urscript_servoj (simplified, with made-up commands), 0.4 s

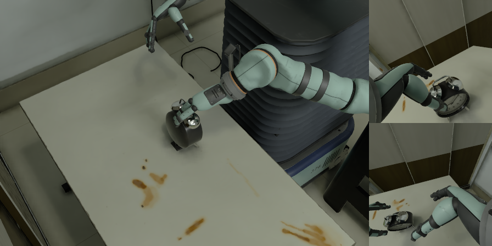R joints 3 16 -27 143 24 -92 116, 392 -83 212, 24 71 -66, 80 -53 -27, 81, tips 13 -10 103, 18 89 104, 3 90 105. L joints 14 24 -34 124 13 -70 77, 443 73 137, 18 -37 -91, -98 -5 -17, 72, tips 13 2 105, 18 -81 107, 3 -85 105. Torso joints 117. Camera 814 576 896, -35 -51 -79, -82 58 0
right: servoj([0.0514, 0.2818, -0.4785, 2.4898, 0.4146, -1.6015, 2.0305])
right: rq_move(0)
right: set_thumb([0.013, -0.010, 0.103])
right: set_index([0.018, 0.089, 0.104])
right: set_middle([0.003, 0.090, 0.105])
left: servoj([0.2363, 0.4143, -0.5913, 2.1606, 0.2207, -1.2212, 1.3459])
left: rq_move(26)
left: set_thumb([0.013, 0.002, 0.105])
left: set_index([0.018, -0.081, 0.107])
left: set_middle([0.003, -0.085, 0.105])
set_torso([0.117])

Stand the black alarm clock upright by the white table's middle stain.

right: servoj([0.0510, 0.2824, -0.4787, 2.4893, 0.4143, -1.6003, 2.0303])
left: servoj([0.2400, 0.3638, -0.6387, 1.9998, 0.0866, -1.0697, 1.3491])
left: rq_move(52)
left: set_thumb([0.013, -0.001, 0.105])
left: set_index([0.018, -0.077, 0.106])
left: set_middle([0.004, -0.077, 0.105])
